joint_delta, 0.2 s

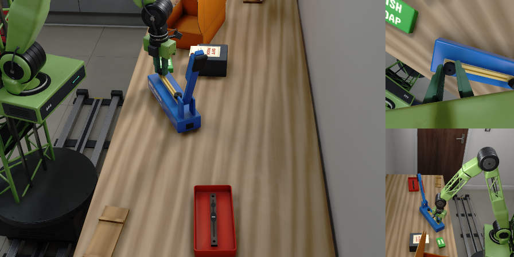R joints -7 20 130 0 29 -67, 605 65 75, 0 0 -100, 96 -28 0, 23. Torso joints 541. Base. Camera 1272 -1378 1088, -28 73 -62, 94 35 -2

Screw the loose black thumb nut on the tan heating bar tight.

R501501498503505701490 B500500500
